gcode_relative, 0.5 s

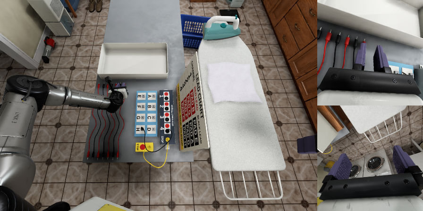R 355 -375 477, 0 0 -100, 0 -100 0, 94. L 545 353 94, 82 23 -52, 34 -93 13, 21. Head 17 69. Camera 213 17 850, 34 11 -93, 30 -96 0

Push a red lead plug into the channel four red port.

T2 G91 G1 X13.6 Y8.0 Z-41.5 A7.3 B-1.6 C-2.0 S20.6
